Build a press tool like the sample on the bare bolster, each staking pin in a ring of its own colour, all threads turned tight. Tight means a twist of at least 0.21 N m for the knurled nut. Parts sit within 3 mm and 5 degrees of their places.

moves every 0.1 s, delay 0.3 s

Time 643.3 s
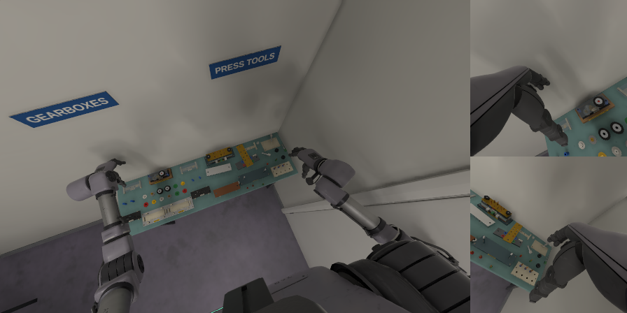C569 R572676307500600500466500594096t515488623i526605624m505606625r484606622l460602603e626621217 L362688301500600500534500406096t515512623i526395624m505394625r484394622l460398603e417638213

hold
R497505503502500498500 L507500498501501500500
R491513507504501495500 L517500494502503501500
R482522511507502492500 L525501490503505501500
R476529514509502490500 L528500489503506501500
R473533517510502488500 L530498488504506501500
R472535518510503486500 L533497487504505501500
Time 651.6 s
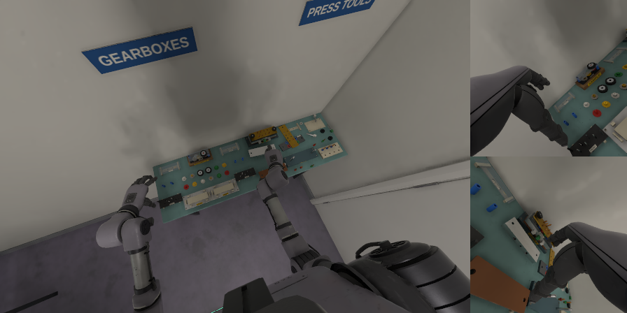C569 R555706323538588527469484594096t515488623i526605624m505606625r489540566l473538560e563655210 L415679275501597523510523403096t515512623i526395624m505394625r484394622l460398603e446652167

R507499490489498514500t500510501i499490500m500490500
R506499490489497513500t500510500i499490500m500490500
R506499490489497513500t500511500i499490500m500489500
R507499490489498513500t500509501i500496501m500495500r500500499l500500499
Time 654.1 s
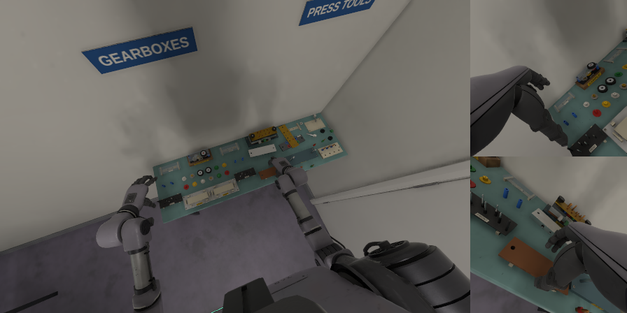C569 R560725313500600500466500594064t515508625i524586626m505586625r489540566l473538560e583654215 L415679274501597523510523403096t515512623i526395624m505394625r484394622l460398603e446652167

R500516499
R500512499
R500507500
hold
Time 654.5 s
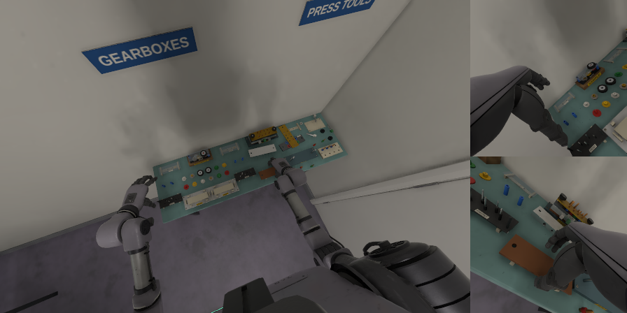C569 R560729313500600500466500594064t515508625i524586626m505586625r489540566l473538560e582654215 L415679274501597523510523403096t515512623i526395624m505394625r484394622l460398603e446652167

hold
Ri500499500m500498501
R500500499t500504500i500495500m500495501
Rt500507500i499492500m500492500
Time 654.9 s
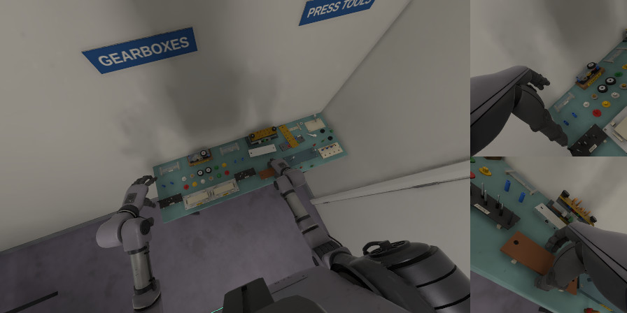C569 R560731313500600500466500594064t515508625i524586626m505586625r489540566l473538560e581654216 L415679275501597523510523403096t515512623i526395624m505394625r484394622l460398603e446652167

Rt500510500i499490500m500490500
Rt500510500i499490500m500489500
Rt500505500i500495500m500495500
Rt500504499i500498499m500498499l500500499
Rt501516497i500494498m500495497r500500497l500500498
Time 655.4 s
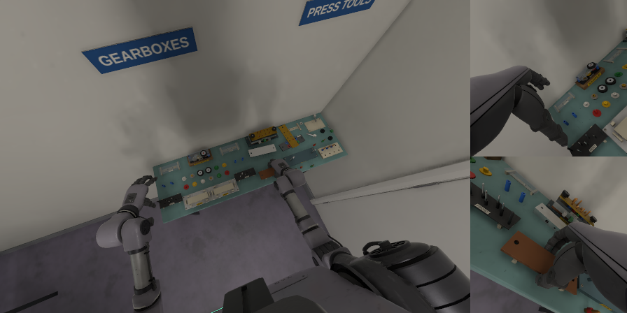C569 R560731313500600500466500594049t515514625i523578626m505578625r489540566l473538560e581654216 L415679274501597523510523403096t515512623i526395624m505394625r484394622l460398603e446652167

Rt502525494i499489497m500490496l500500497
Rt502526494i499488498m500488496r500500497
Rt502526494i499485498m500486496r500500497l500500498
Rr500500497l500500498
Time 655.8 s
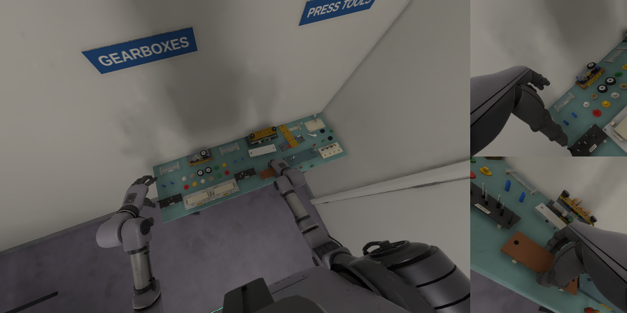C569 R560731313500600500466500594046t515516624i523576625m505576625r489540565l473538558e581654216 L415679274501597523510523403096t515512623i526395624m505394625r484394622l460398603e446652167

Rr500500497l500500498
Ri499486497r500501497l500500498
hold
R500497500r500501497l500501498
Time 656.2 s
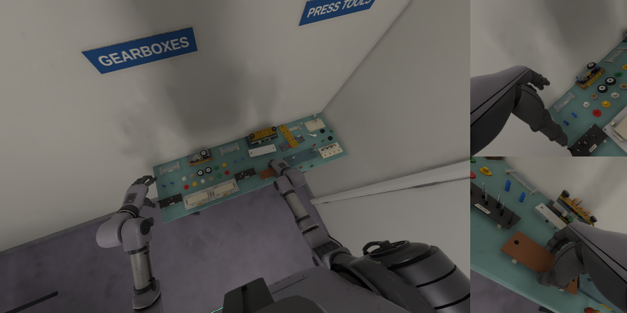C569 R560731313500600500466500594044t515516624i523575626m505575625r489540561l473538556e581654216 L415679274501597523510523403096t515512623i526395624m505394625r484394622l460398603e446652167

R500487500
R501474501
R505461503r500501499l500501498
R511454506
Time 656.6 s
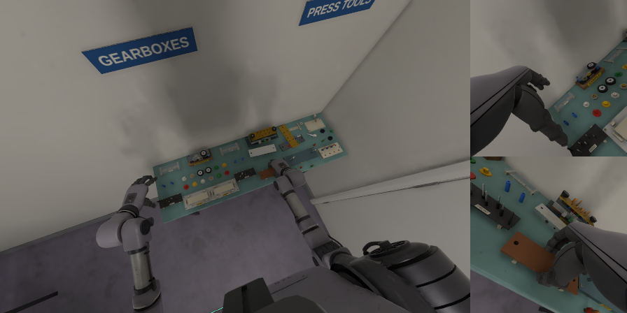C569 R560730313500600500466500594044t515516624i523575625m505575625r488541557l473538553e581654216 L415679274501597523510523403096t515512623i526395624m505394625r484394622l460398603e446652167

R524462513
R537475519
R546488524
R549495525
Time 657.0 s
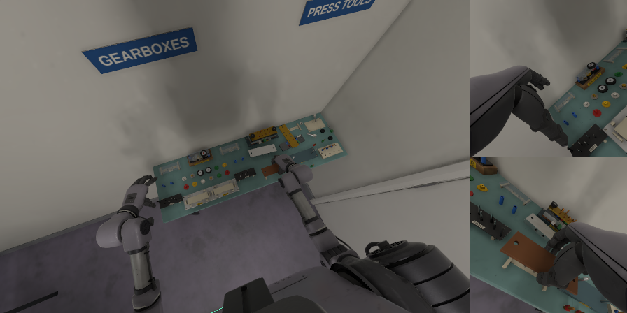C569 R563715315500600500466500594044t515516624i523575625m505575625r488542556l472539551e587653214 L415679274501597523510523403096t515512623i526395624m505394625r484394622l460398603e446652167

R550499526
R550499526
R550498526500500500500
R547499524
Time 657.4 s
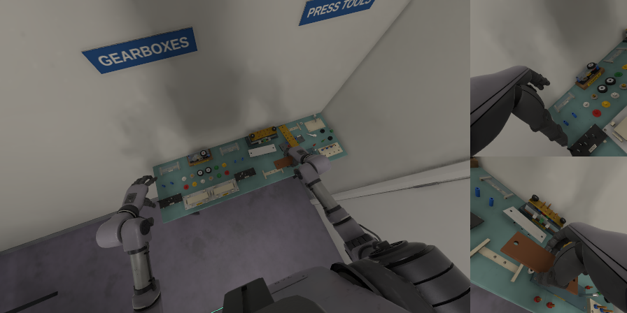C569 R581710324500600500466500594044t515516624i523575625m505575625r488542556l472539551e605647223 L415679274501597523510523403096t515512623i526395624m505394625r484394622l460398603e446652167

R536503518
R523506512
R511506505
hold
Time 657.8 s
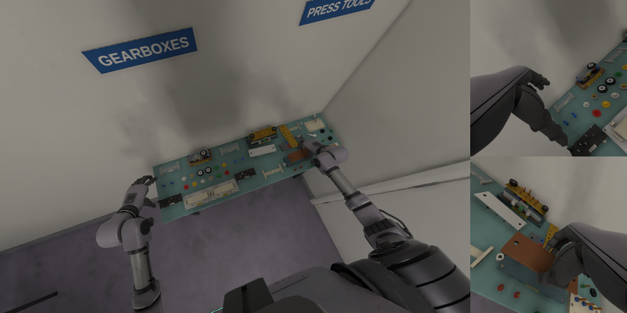C569 R600710334500600500466500594044t515516624i523575625m505575625r488542556l472539551e618638234 L416679275501597523510523403096t515512623i526395624m505394625r484394622l460398603e446652167

hold
hold
R499503500500500501500
R499507501500501502500
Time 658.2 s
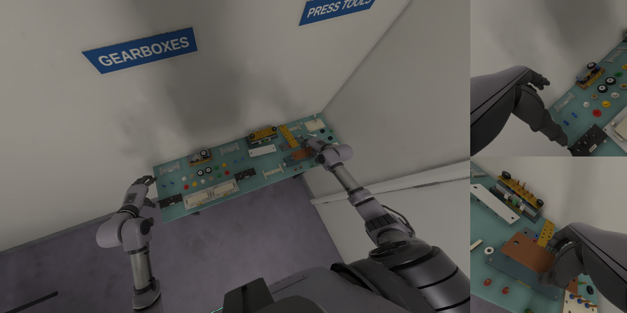C569 R605712336500600500466500594044t515516624i523575625m505575625r488542556l472539551e619637237 L415679274501597523510523403096t515512623i526395624m505394625r484394622l460398603e446652167

R499509501
R499507500
R500504499
hold
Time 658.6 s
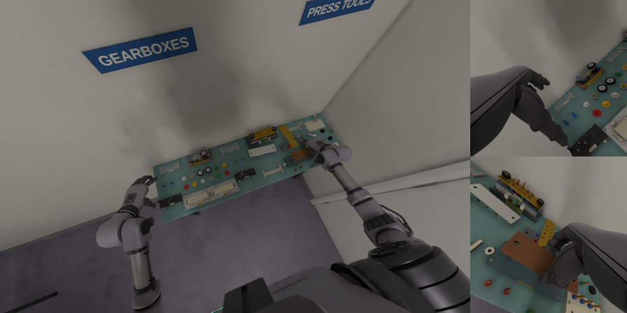C569 R604714336498600500466499594044t515516624i523575625m505575625r488542556l472539551e619637238 L415679274501597523510523403096t515512623i526395624m505394625r484394622l460398603e446652167

hold
hold
R500503500
R500506500
R500507501
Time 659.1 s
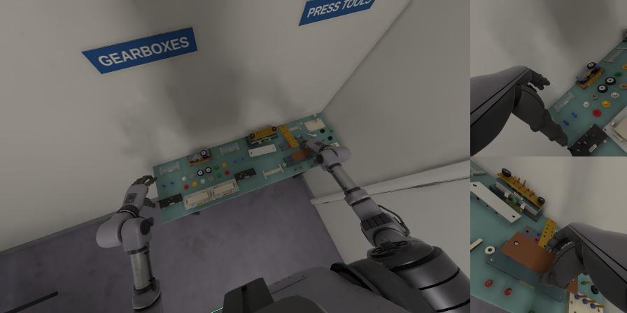C569 R604715336498600500467499594044t515516624i523575625m505575625r488542556l472539551e617638238 L415679274501597523510523403096t515512623i526395624m505394625r484394622l460398603e446652167

R500506501t504527494m500487497r500501500l500501500
hold
hold
hold
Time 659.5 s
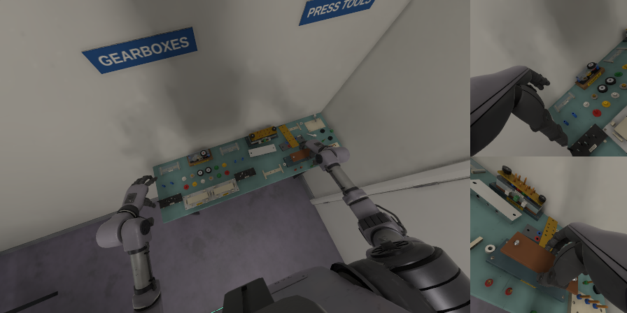C569 R604718336498600500467500594044t515516624i523575625m505575625r488542556l472539551e616639239 L415679274501597523510523403096t515512623i526395624m505394625r484394622l460398603e446652167

R500508500
R500516500
R499521500
R500521500
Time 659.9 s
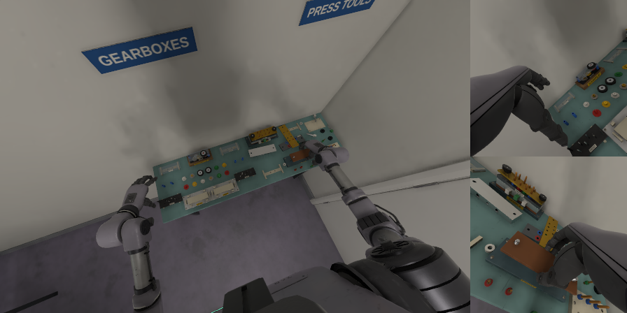C569 R604718336498600500466500594044t515516624i523575625m505575625r488543556l472540551e615640239 L415679274501597523510523403096t515512623i526395624m505394625r484394622l460398603e446652167

R500519500
R500514500
R500507500
hold
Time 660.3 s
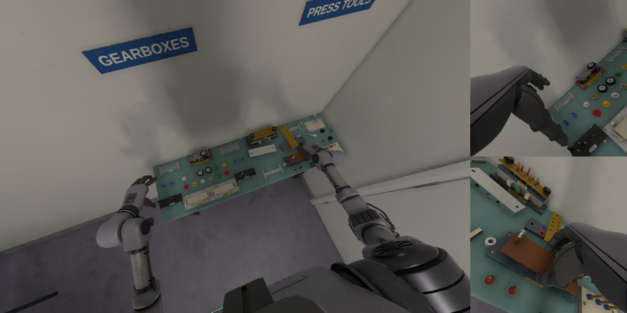C569 R604727336498600500466499594044t515516624i523575625m505575625r488543556l472540551e610642241 L415679274501597523510523403096t515512623i526395624m505394625r484394622l460398603e446652167

hold
R500501500t502520496i499490498m500490497
Rt501507499i500497499m500497499
R500501500500500500500t500499500i500501500m500501500
hold
R500500499i500501500m500501500
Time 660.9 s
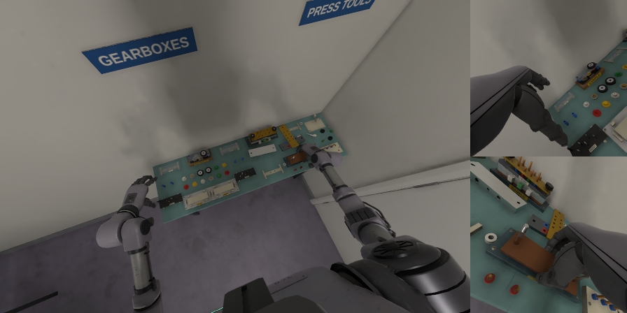C569 R604730336498600500466499594045t515515624i523575625m505575625r488543556l472540551e608643243 L415679274501597523510523403096t515512623i526395624m505394625r484394622l460398603e446652167

Rt500501500i500501500m500502500
Rt500498500i500503500m500504500
Rt500494500i501507500m500508501r500499503l500499502
Rt500496500i501508500m500508501r500498506l500499504
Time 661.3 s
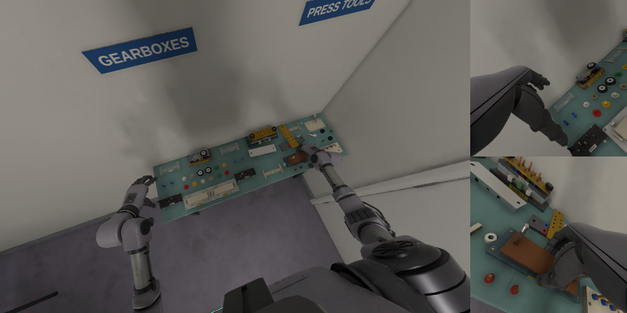C569 R604730336498600500466499594049t515513624i523576625m505576625r488543556l472540551e608643243 L415679275501597523510523403096t515512623i526395624m505394625r484394622l460398603e446652167

Rt500499500i500504500m500507501r500497507l500499504
R500499501m500501500r500498506l500499505
R500493501i500499500m500498500r500499504l500499504
R500488500l500499503
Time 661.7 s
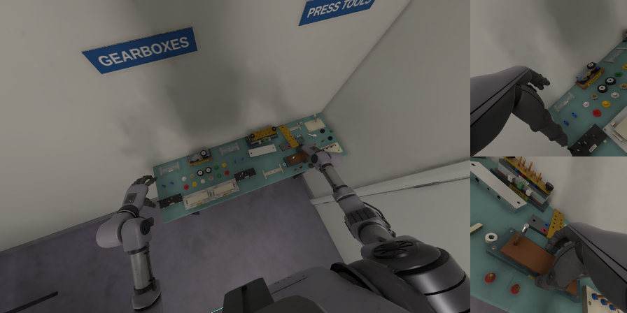C569 R604730336498600500466499594060t515509624i524583625m505584626r488542559l472539553e608643243 L415679274501597523510523403096t515512623i526395624m505394625r484394622l460398603e446652167

R500490500l500499502
Rr500500501
hold
hold
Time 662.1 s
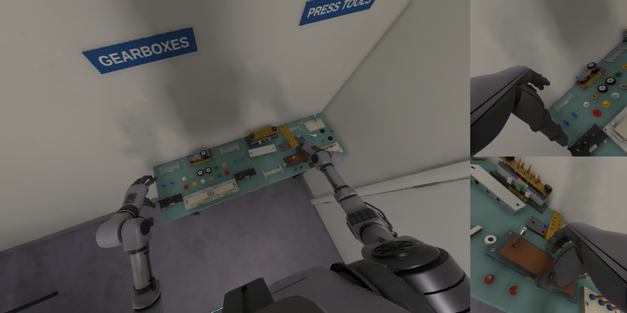C569 R604727336498600500466499594059t515510624i524584625m505584626r489540565l473538558e610643242 L415679275501597523510523403096t515512623i526395624m505394625r484394622l460398603e446652167

hold
hold
R500486500
R499471500
R490461500
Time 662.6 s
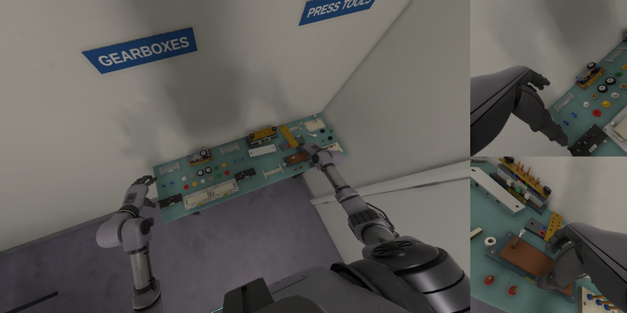C569 R604726336498600500466499594059t515510624i524584625m505584626r489540566l473537559e610642241 L415679274501597523510523403096t515512623i526395624m505394625r484394622l460398603e446652167

R477462501501501500500t500499500i500502500m500502499
R460478502t500495500i500505500m500505499
R448497502501502501500t500492500i501508500m500509500
R440508503502502501500t500489500i501510500m500510500
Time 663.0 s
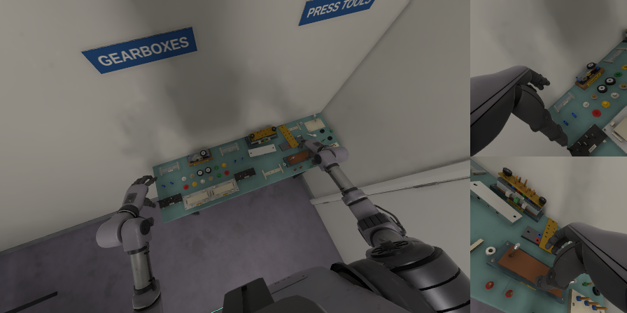C569 R602714336499600500466499594059t515510624i524584625m505584626r489540566l473537559e615639238 L416679274502597523510523403096t515512623i526395624m505394625r484394622l460398603e446652167

R439511503502503500500t500490500i501510500m500510500
R442511503502502500500m500506500
R443511503502502500500
R442511503502502500500
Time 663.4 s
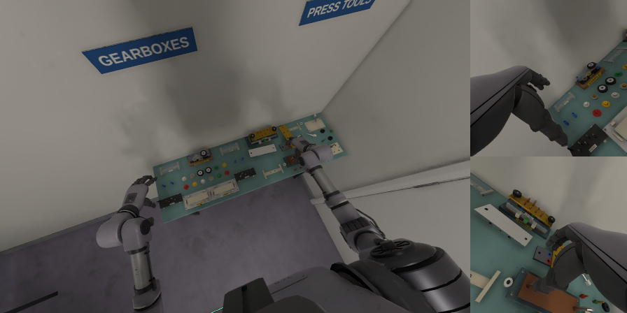C569 R581713337498600503469497595080t515500625i525594625m505594625r489540566l473537559e605647235 L415679274501597523510523403096t515512623i526395624m505394625r484394622l460398603e447652167

R441512503501502500500
R443513503501502500500
R448515503502502500500
R464519501
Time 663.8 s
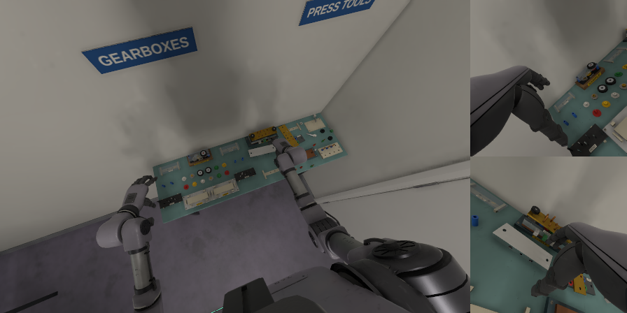C569 R557717339498600505472495596088t515495625i525599625m505598625r489540566l473537559e581654235 L415679274501597523510523403096t515512623i526395624m505394625r484394622l460398603e447653167

R481522500501501500500
R494515500
R499506500
hold
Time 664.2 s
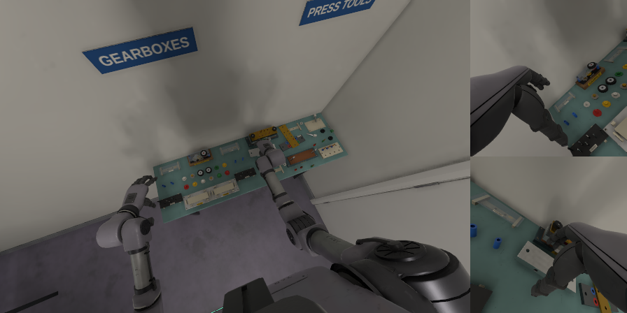C569 R539724340499600507474493596088t515495625i525599625m505598625r489540566l473537559e562655237 L415679274501597523510523403096t515512623i526395624m505394625r484394622l460398603e447653167

R501500500
hold
hold
R500507501
